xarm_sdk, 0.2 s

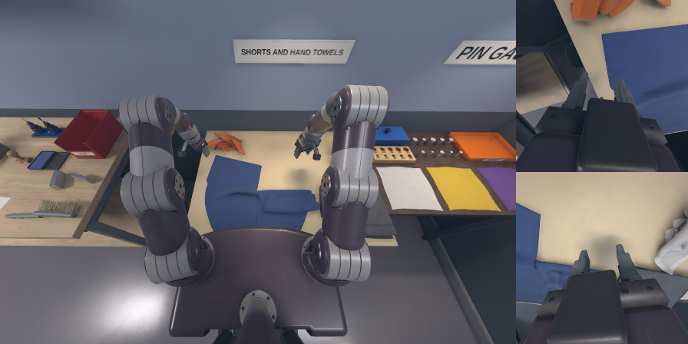R 531 -214 961, 18 2 -98, 37 -93 5, 51. L 551 276 951, 19 -3 -98, -52 -85 -7, 51. Base. Head 0 58. Camera 13 1 1623, 53 0 -85, 0 -100 0
right.set_servo_cartesian([530.8, -214.1, 960.6, 177.2, -10.2, 22.4])
right.set_gripper_position(460)
left.set_servo_cartesian([550.8, 275.7, 951.2, -175.9, -10.2, -32.1])
left.set_gripper_position(458)
base.move(0.0, 0.0, 0.0)
head.move(-0.1, 58.0)

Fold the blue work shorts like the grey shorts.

right.set_servo_cartesian([530.2, -187.6, 953.6, 176.7, -8.8, 27.9])
left.set_servo_cartesian([555.2, 266.9, 946.0, -175.8, -8.8, -40.6])
base.move(-0.1, 0.0, 0.0)
